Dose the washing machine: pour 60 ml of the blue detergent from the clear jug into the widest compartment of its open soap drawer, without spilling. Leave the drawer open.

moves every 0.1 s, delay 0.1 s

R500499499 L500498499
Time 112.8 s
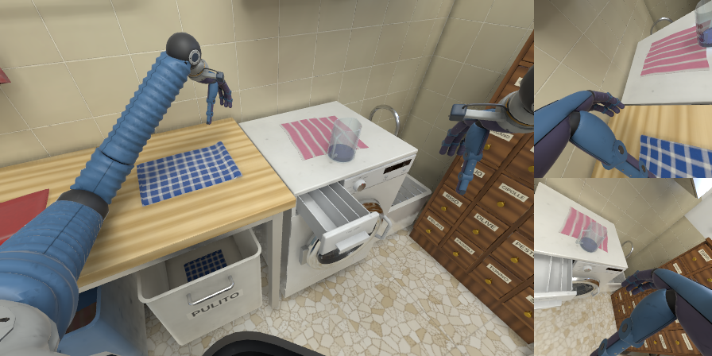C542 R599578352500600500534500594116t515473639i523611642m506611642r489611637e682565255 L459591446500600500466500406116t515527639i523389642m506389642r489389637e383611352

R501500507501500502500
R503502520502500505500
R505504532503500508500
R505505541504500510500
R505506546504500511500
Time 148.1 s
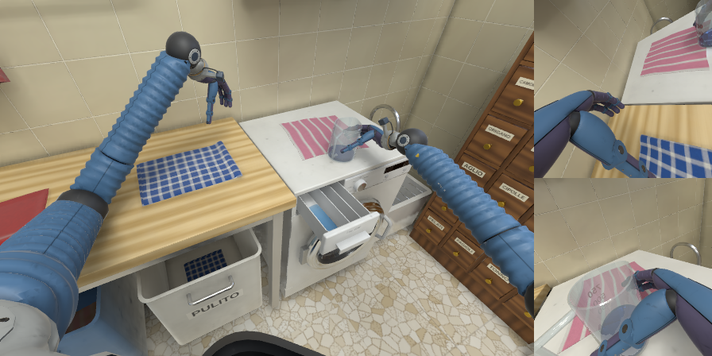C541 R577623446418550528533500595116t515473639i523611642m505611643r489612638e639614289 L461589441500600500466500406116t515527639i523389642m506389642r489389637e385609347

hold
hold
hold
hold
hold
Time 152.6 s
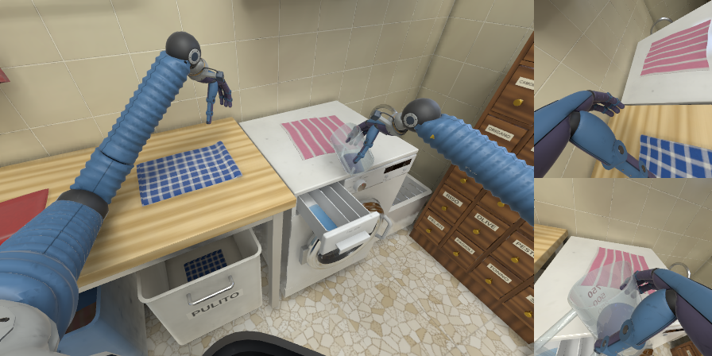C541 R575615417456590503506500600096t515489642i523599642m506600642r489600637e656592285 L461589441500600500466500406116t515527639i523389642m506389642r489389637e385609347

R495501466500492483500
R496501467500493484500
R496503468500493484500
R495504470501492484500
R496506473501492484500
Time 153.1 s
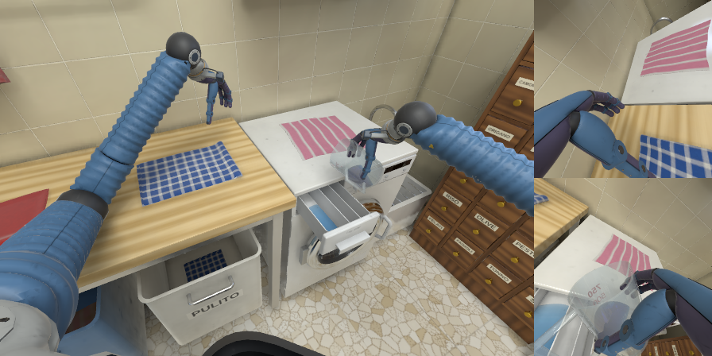C541 R574617400485599499493500600096t515489642i523599642m506600642r489600637e661586282 L461590441500600500466500406116t515527639i523389642m506389642r489389637e385609347

R496506476502493485500
R496507479502494487500
R497507482502496488500
R497506486501498489500
R498505489501499491500
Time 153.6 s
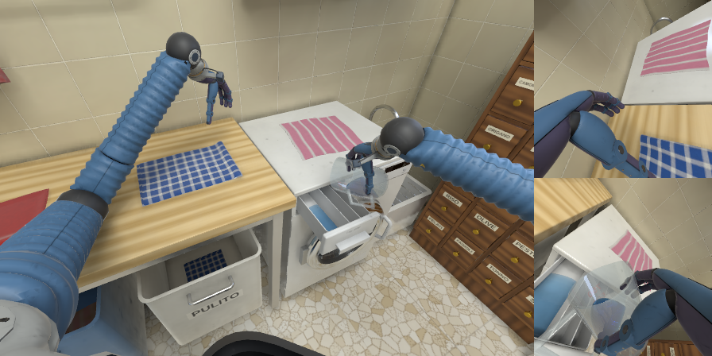C541 R573622388512599503481500598096t515489642i523599642m506600642r489600637e663583281 L461590441500600500466500406116t515527639i523389642m506389642r489389637e385609347

R498505492501499493500
R499503494501500494500
R499501496
hold
hold
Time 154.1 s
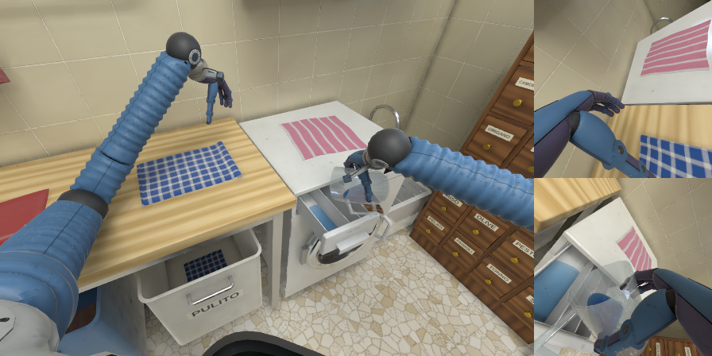C541 R573625385524597504481501598096t515489642i523599642m506600642r489600637e662582283 L461590441500600500466500406116t515527639i523389642m506389642r489389637e385609347

hold
R499495499501500497500
R498493499502500493500
R497492499502500492500
R497493498502500492500
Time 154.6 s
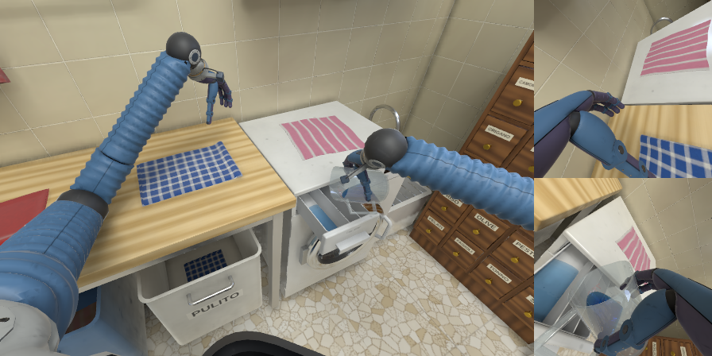C541 R573624385528596505481500598096t515489642i523599642m506600642r489600637e661581284 L461590441500600500466500406116t515527639i523389642m506389642r489389637e385609347

R496493498502500492500
R496493499502500493500
R498494499501500495500
R499495498501500496500
R499496498501500497500
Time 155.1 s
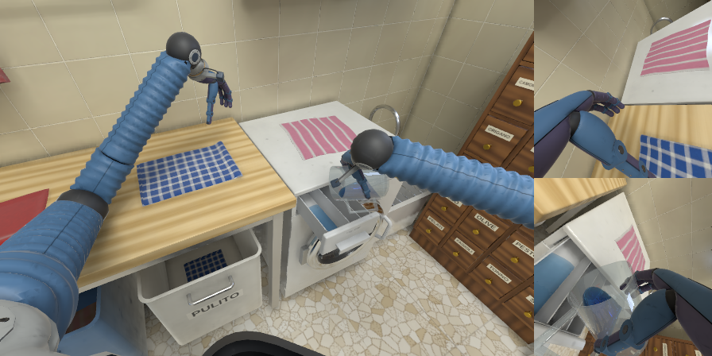C541 R572621385540591508481500598096t515489642i523599642m506600642r489600637e658578289 L461590441500600500466500406116t515527639i523389642m506389642r489389637e385609347

R499497498500500498500
R499497499500500498500
hold
hold
hold
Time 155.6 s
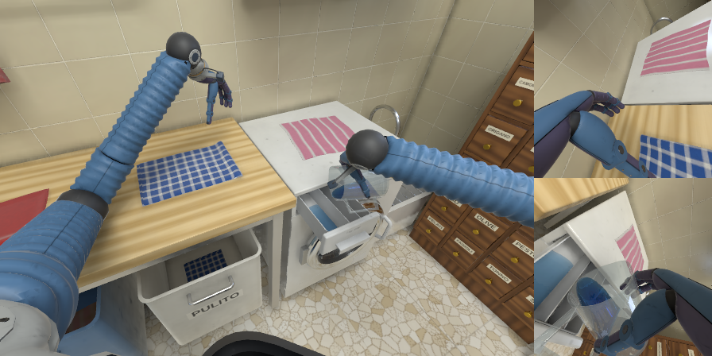C541 R571620385544589509481500598096t515489642i523599642m506600642r489600637e657577291 L461590441500600500466500406116t515527639i523389642m506389642r489389637e385609347

hold
hold
hold
hold
hold
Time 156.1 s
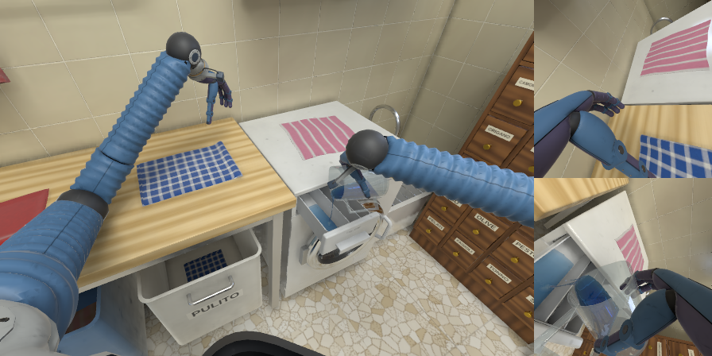C541 R571621385544589509481500598096t515489642i523599642m506600642r489600637e657577291 L461590441500600500466500406116t515527639i523389642m506389642r489389637e385609347

hold
hold
hold
hold
hold
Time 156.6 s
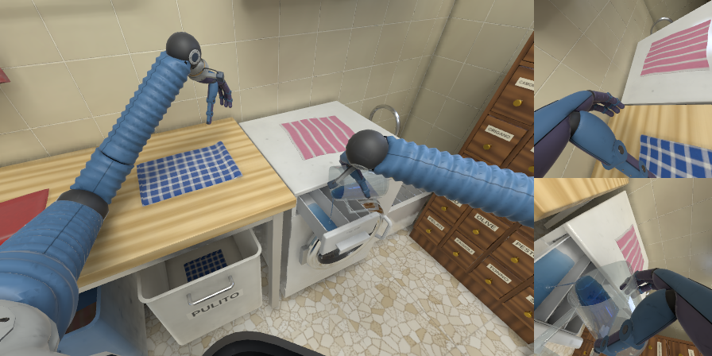C541 R571621385544589509481500598096t515489642i523599642m506600642r489600637e657577291 L461590441500600500466500406116t515527639i523389642m506389642r489389637e385609347

hold
R501498498500500501500
R504501499499500507500
R508505500498500513500e509515484
R509507501497500514500
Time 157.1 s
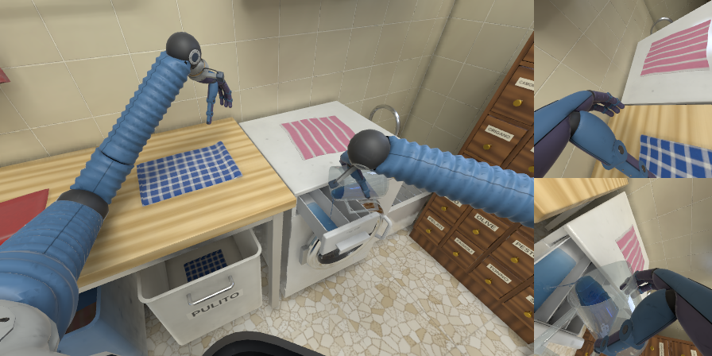C541 R571621385540591508481500598096t515489642i523599642m506600642r489600637e658578289 L461590441500600500466500406116t515527639i523389642m506389642r489389637e385609347

R508506500497500512500
R503501500499500507500
R501499499
hold
hold
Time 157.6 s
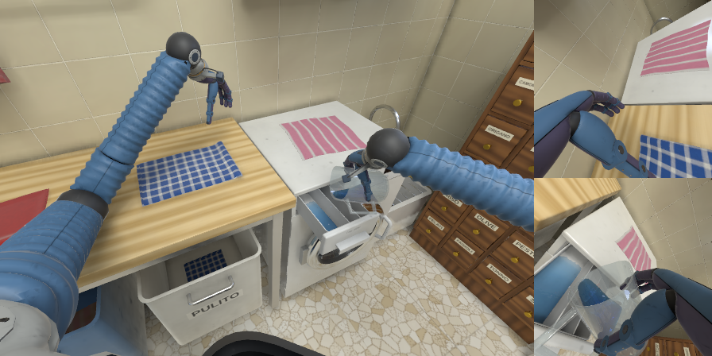C541 R573625385525597505481500598096t515489642i523599642m506600642r489600637e662583283 L461590441500600500466500406116t515527639i523389642m506389642r489389637e385609347

hold
hold
hold
hold
hold
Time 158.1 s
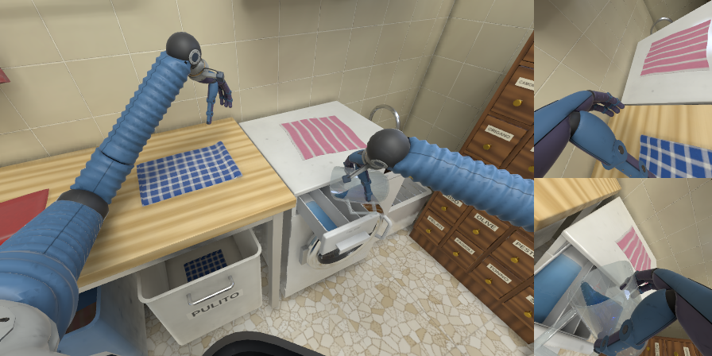C541 R573625385525597505481500598096t515489642i523599642m506600642r489600637e662583283 L461590441500600500466500406116t515527639i523389642m506389642r489389637e385609347

hold
hold
hold
hold
hold
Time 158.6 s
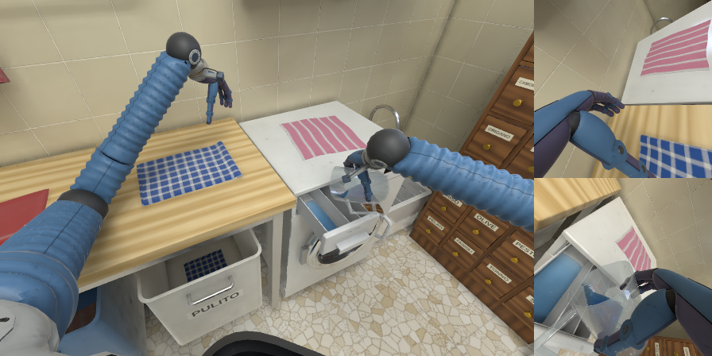C541 R573625385525597505481500598096t515489642i523599642m506600642r489600637e662583283 L461590441500600500466500406116t515527639i523389642m506389642r489389637e385609347

hold
hold
hold
hold
Rt500534501m499487499r501494500
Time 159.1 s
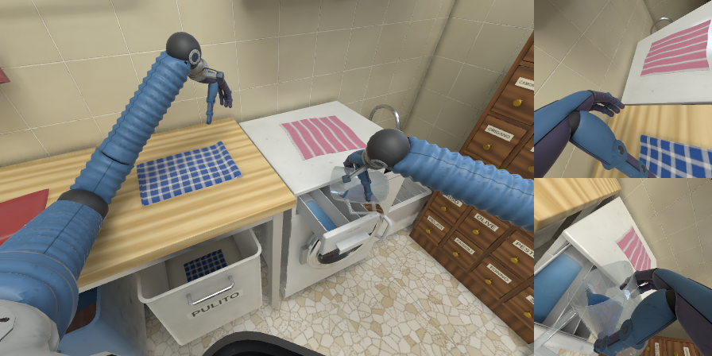C541 R573625385525597505481500598096t515489642i523599642m506600642r489600637e662583283 L461590441500600500466500406116t515527639i523389642m506389642r489389637e385609347

hold
hold
hold
hold
hold
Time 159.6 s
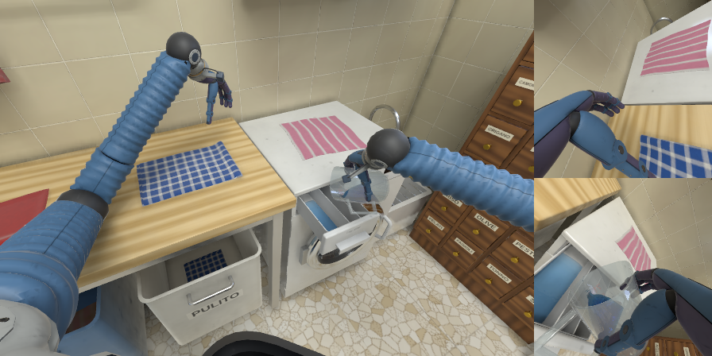C541 R573625385525597505481500598096t515489642i523599642m506600642r490600637e662583283 L461590441500600500466500406116t515527639i523389642m506389642r489389637e385609347

hold
hold
hold
hold
hold
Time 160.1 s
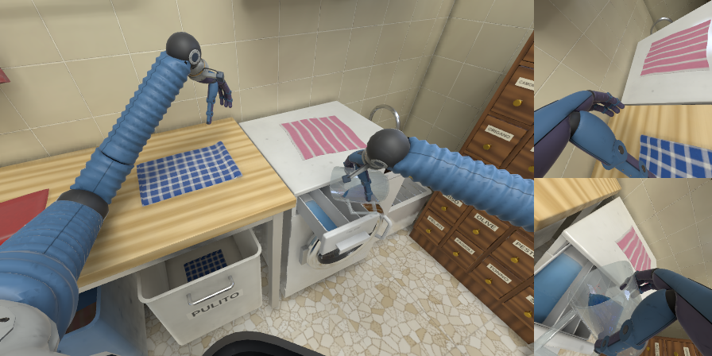C541 R573625385525597505481500598096t515489642i523599642m506600642r490600637e662583283 L461590441500600500466500406116t515527639i523389642m506389642r489389637e385609347

hold
hold
hold
hold
hold
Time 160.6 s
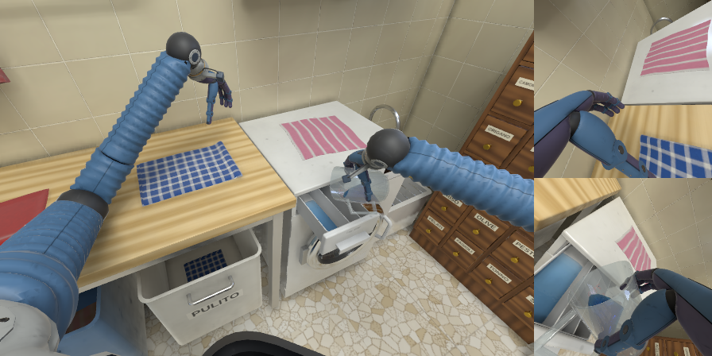C541 R573625385525597505481500598096t515489642i523599642m506600642r490600637e662583283 L461590441500600500466500406116t515527639i523389642m506389642r489389637e385609347

hold
hold
hold
hold
Rt502534501r500494500
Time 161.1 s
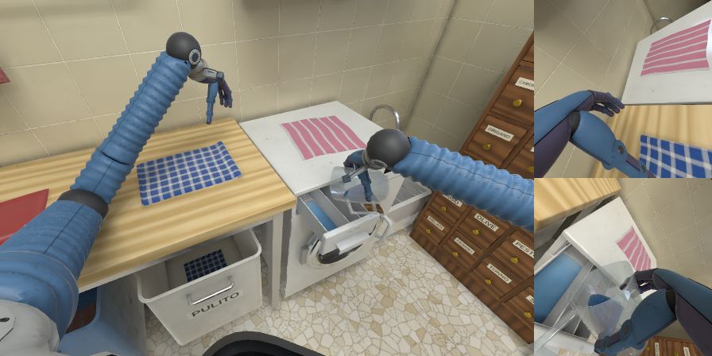C541 R573625385525597505481500598096t515489642i523599642m506600642r490600637e662583283 L461590441500600500466500406116t515527639i523389642m506389642r489389637e385609347

hold
hold
hold
hold
hold
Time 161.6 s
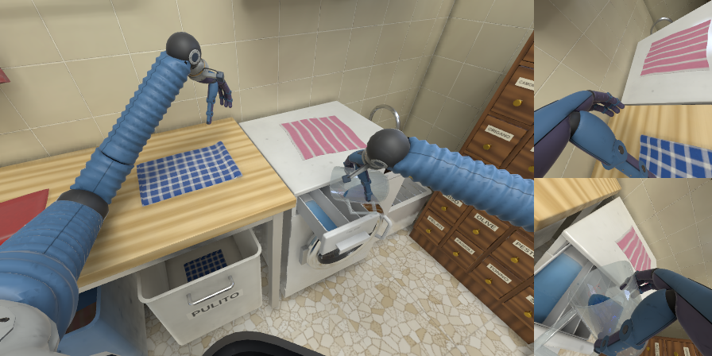C541 R573625385525597505481500598096t515489642i523599642m506600642r490600637e662583283 L461590441500600500466500406116t515527639i523389642m506389642r489389637e385609347

hold
hold
hold
hold
hold
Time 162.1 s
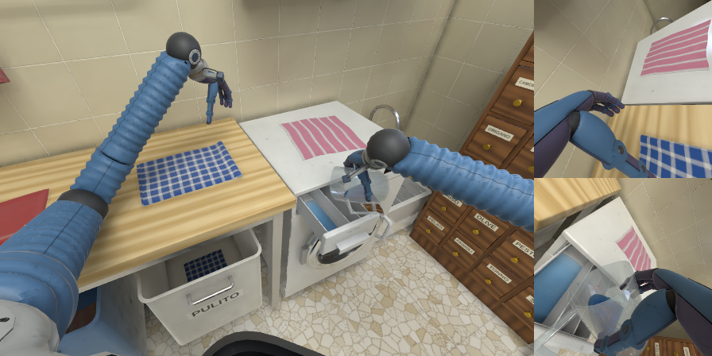C541 R573625385525597505481500598096t515489642i523599642m506600642r490600637e662583283 L461590441500600500466500406116t515527639i523389642m506389642r489389637e385609347

hold
hold
hold
hold
hold
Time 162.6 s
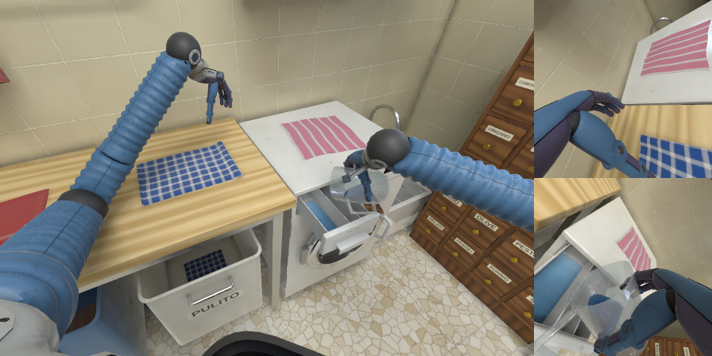C541 R573625385525597505481500598096t515489642i523599642m506600642r490600637e662583283 L461590441500600500466500406116t515527639i523389642m506389642r489389637e385609347

hold
hold
hold
hold
hold
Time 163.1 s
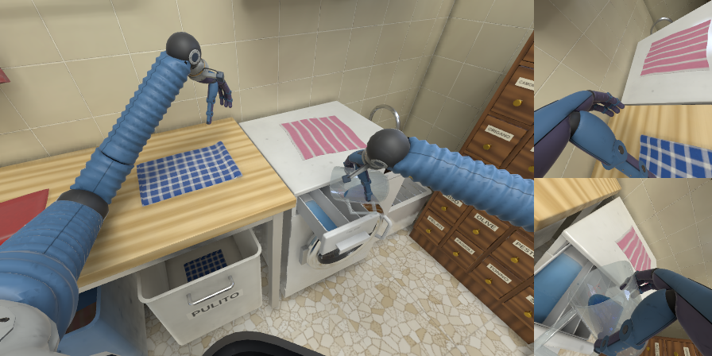C541 R573625385525597505481500598096t515489642i523599642m506600642r490600637e662583283 L461590441500600500466500406116t515527639i523389642m506389642r489389637e385609347

hold
hold
hold
hold
hold
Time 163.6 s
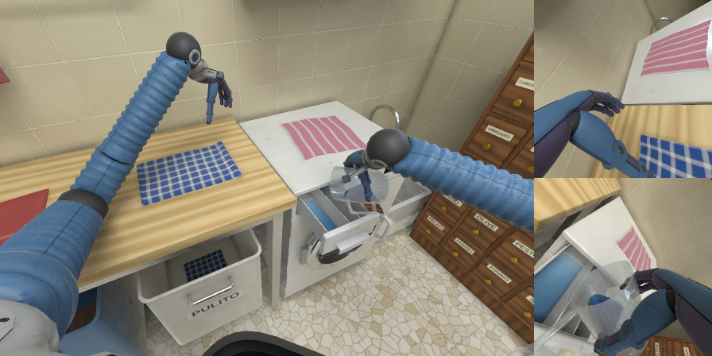C541 R573625385525597505481500598096t515489642i523599642m506600642r490600637e662583283 L461590441500600500466500406116t515527639i523389642m506389642r489389637e385609347

R502493503499500505500
R503489507498500510500
R504486512498501513500
R504486515498503514500
R505487519498506515500
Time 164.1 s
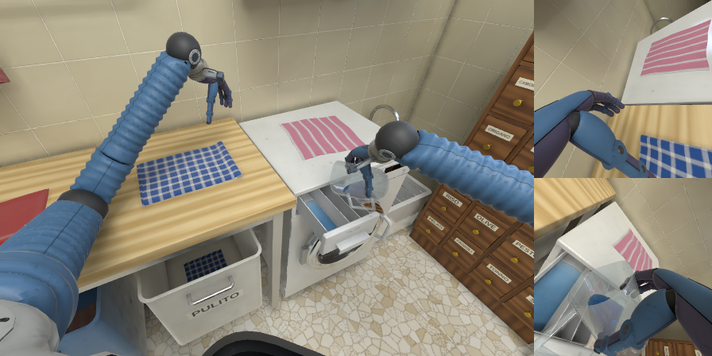C541 R573622388513599502481500598096t515489642i523599642m506600642r490600637e663583281 L461590441500600500466500406116t515527639i523389642m506389642r489389637e385609347

R505488522498507515500
R505489524498507516500
R505490525499507516500
R506492527500507516500
R506493528500507516500
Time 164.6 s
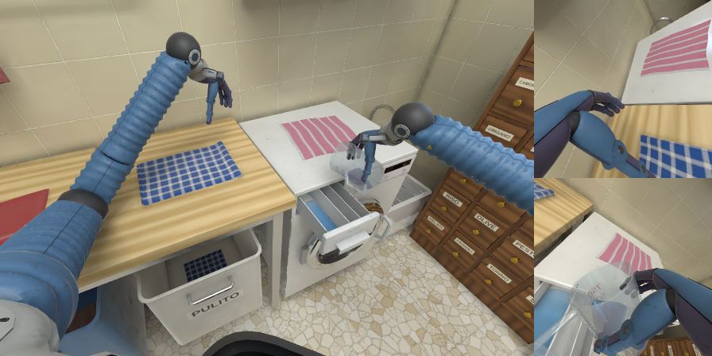C541 R574617401484599498493501600096t515489642i523599642m506600642r490600637e661586283 L461590441500600500466500406116t515527639i523389642m506389642r489389637e385609347

R505495529500508516500
R504496529501508515500
R505497529502507515500
R505498529502507516500
R505500529502508516500
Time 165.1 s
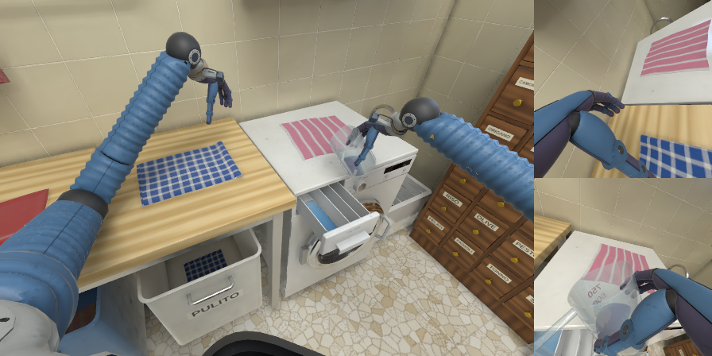C541 R575615415459591502505500600096t515489642i523599642m506600642r490600637e656592286 L461590441500600500466500406116t515527639i523389642m506389642r489389637e385609347

R505501528502508516500
R504502527503507515500t500534501m500487499r500494501
R504503525503507515500
R504504522504507514500
R504506519504507513500e483522503
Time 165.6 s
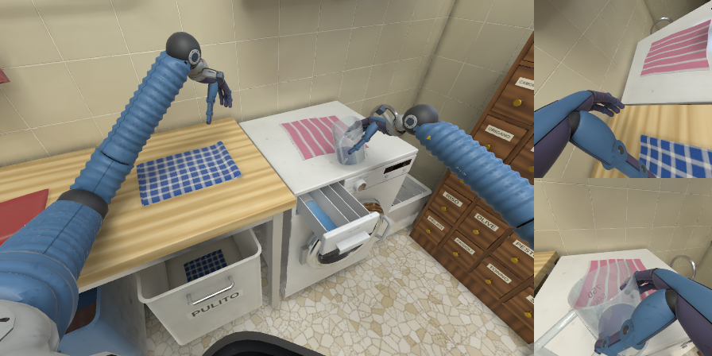C541 R576616433434574512519500598096t514489642i523599642m506600642r489600638e649600289 L461590441500600500466500406116t515527639i523389642m506389642r489389637e385609347

R503505516503506512500
R501506513503505511500t503534501r500494500
R502505510503505509500
R501506508503504508500
R502505506503503507500
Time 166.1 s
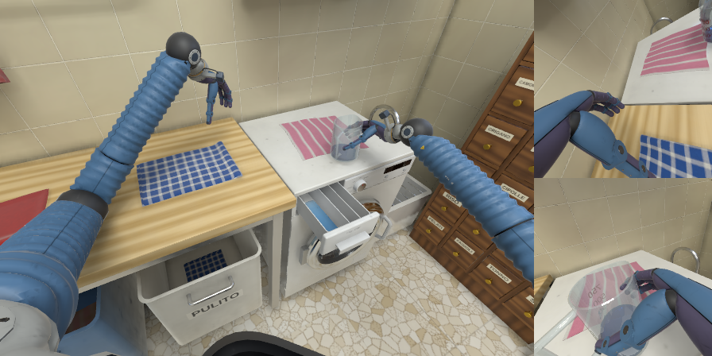C541 R576619443422557523529500596096t514489642i523599642m506600642r489600637e642609289 L461590441500600500466500406116t515527639i523389642m506389642r489389637e385609347

R502507505502503505500
R501506503501502503500
R500505501
R500503500
R500499499t504534501
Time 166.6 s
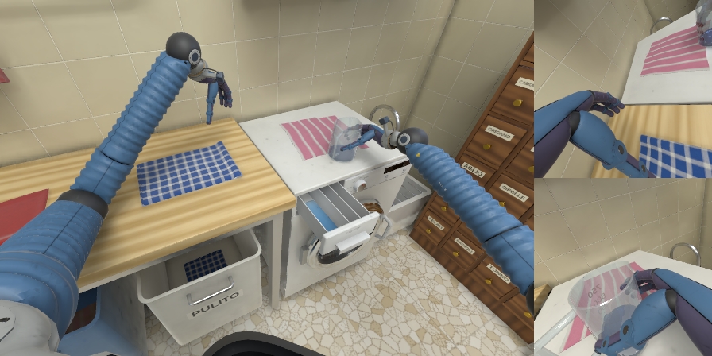C541 R577623446418550528532500595096t514489642i523599642m506600642r489600637e639614289 L461590441500600500466500406116t515527639i523389642m506389642r489389637e385609347

hold
hold
hold
hold
hold
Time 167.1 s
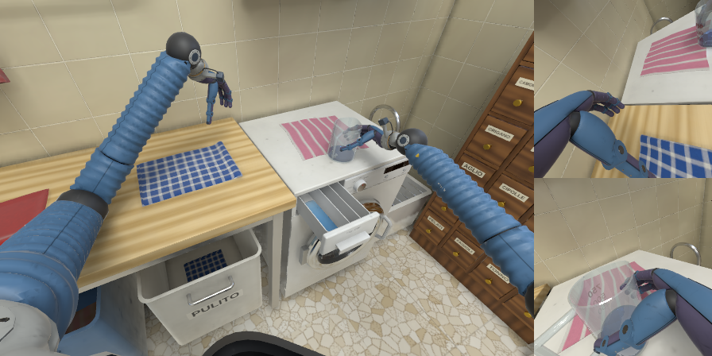C541 R577623446418550528532500595096t515489642i523599642m506600642r489600637e639614289 L461590441500600500466500406116t515527639i523389642m506389642r489389637e385609347

Rt501526502i499483500m500490500r500496500
Rt500509501i500494500m500497500r500499500
Rt500499500i500501500m500501500r500501500
hold
Rt501499500r500501500
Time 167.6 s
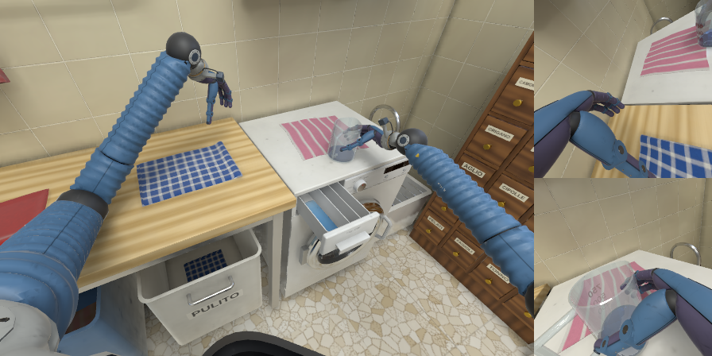C541 R577623446418550528532500595098t515487642i523601642m506601642r489601637e639614289 L461590441500600500466500406116t515527639i523389642m506389642r489389637e385609347

Rt501500501i500501500m500501500r500501500
Rt501500501i500503500m500503500r500503500
Rt501494499i500507500m500507500r500506500
Rt501489497i500509500m500509500r500509500
Rt500488496m500506500
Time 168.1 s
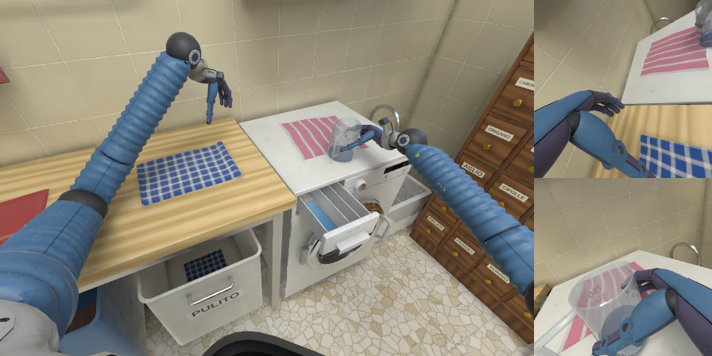C541 R577623446418550528532500595106t515484642i523605642m506605642r489605637e639614289 L461590441500600500466500406116t515527639i523389642m506389642r489389637e385609347

Rt499493498i500503500
hold
hold
hold
hold
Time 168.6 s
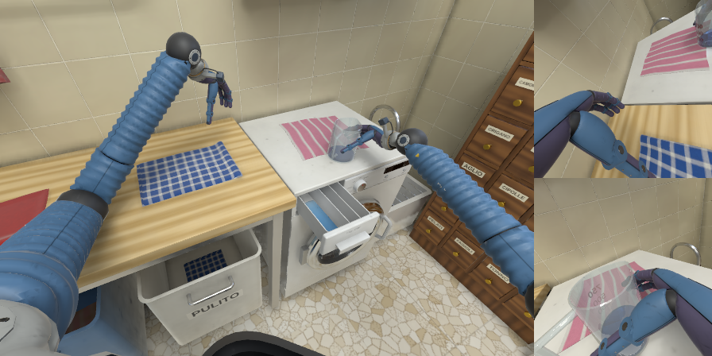C541 R577623446418550528532500595116t515473638i523611642m506611642r489611637e639614289 L461590441500600500466500406116t515527639i523389642m506389642r489389637e385609347

hold
R502498498
R509497496
R517495493
R527491490
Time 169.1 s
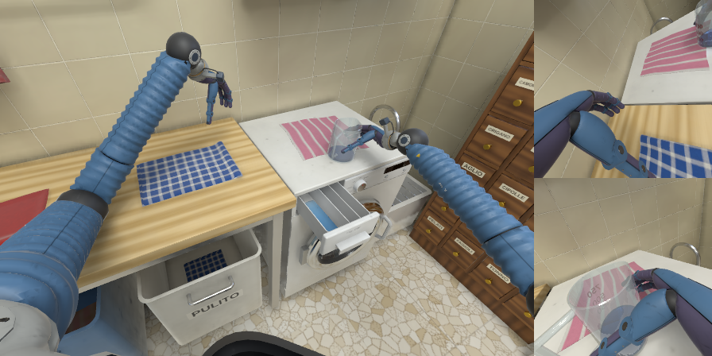C541 R577623446418550528532500595116t515473639i523611642m506611642r489611637e640614289 L461590441500600500466500406116t515527639i523389642m506389642r489389637e385609347

R534488487
R539483485
R541479485
R540475486
R537475486
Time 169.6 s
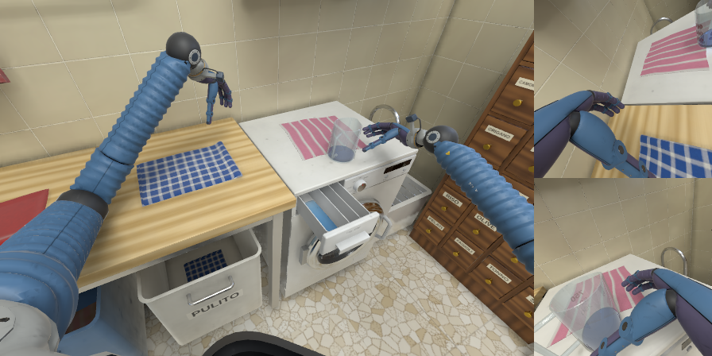C541 R596617440418550528533500595116t515473639i523611642m506611642r489611637e649610282 L461590441500600500466500406116t515527639i523389642m506389642r489389637e385609347

R532476488
R527478490
R523481491
R518484492
R511490495
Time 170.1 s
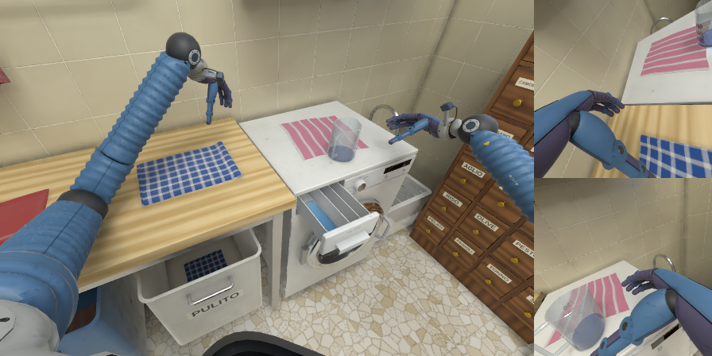C541 R612606434418550528533500595116t515473639i523611642m506611642r489611637e657605276 L461590441500600500466500406116t515527639i523389642m506389642r489389637e385609347

hold
hold
hold
hold
hold
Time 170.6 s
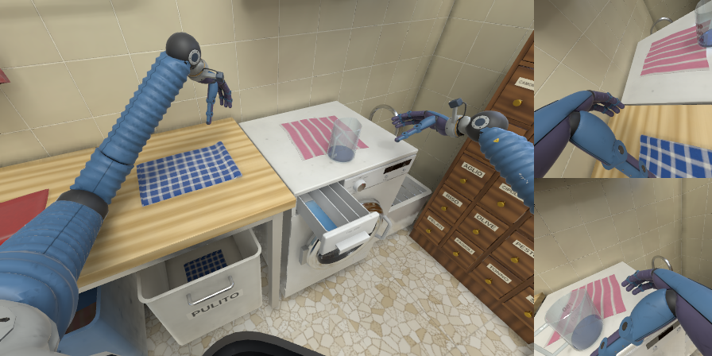C541 R614604434418550528532500595116t515473639i523611642m506611642r489611637e658604276 L461590441500600500466500406116t515527639i523389642m506389642r489389637e385609347

hold
hold
hold
hold
hold
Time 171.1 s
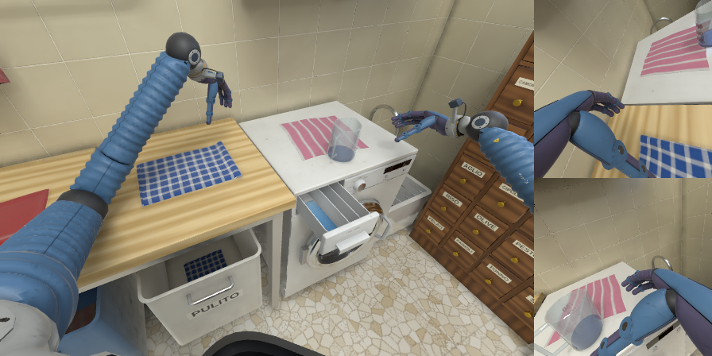C541 R614604434418550528532500595116t515473639i523611642m506611642r489611637e658604276 L461590441500600500466500406116t515527639i523389642m506389642r489389637e385609347

hold
hold
hold
hold
hold
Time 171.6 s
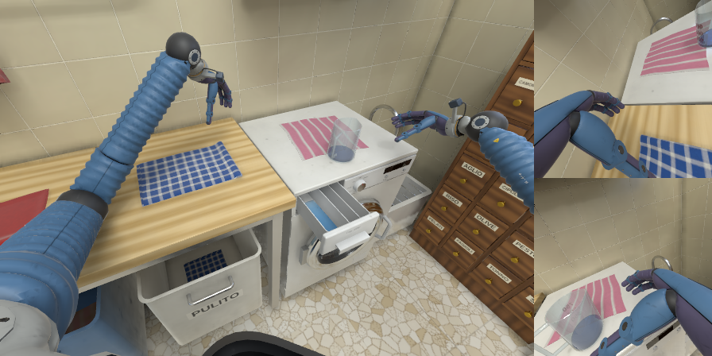C541 R614604434418550528532500595116t515473639i523611642m506611642r489611637e658604276 L461590441500600500466500406116t515527639i523389642m506389642r489389637e385609347

hold
hold
hold
hold
hold
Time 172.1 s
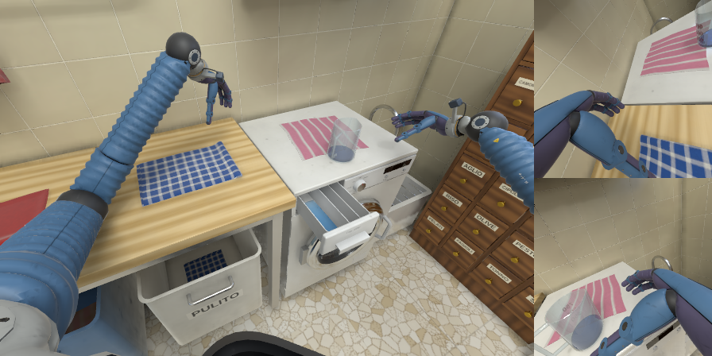C541 R614604434418550528532500595116t515473639i523611642m506611642r489611637e658604276 L461590441500600500466500406116t515527639i523389642m506389642r489389637e385609347

done
